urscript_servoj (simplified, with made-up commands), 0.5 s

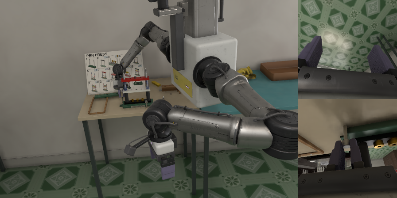R joints 50 96 -97 90 -49 47 -109, 268 -607 816, 11 41 -91, -96 27 1, 14. L joints 65 90 -61 130 93 -93 41, 340 420 1050, 0 0 -100, 0 -100 0, 94. Torso joints 343. Base. Camera 545 1091 1628, -23 -86 -45, -95 30 -8
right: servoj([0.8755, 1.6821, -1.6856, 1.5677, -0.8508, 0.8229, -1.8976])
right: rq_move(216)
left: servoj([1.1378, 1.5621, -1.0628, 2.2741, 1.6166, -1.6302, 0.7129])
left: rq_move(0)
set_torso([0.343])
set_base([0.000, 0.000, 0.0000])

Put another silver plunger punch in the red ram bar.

right: servoj([0.8851, 1.7258, -1.6406, 1.6082, -0.8842, 0.8663, -1.8536])
right: rq_move(254)
set_base([0.000, 0.000, 0.0002])
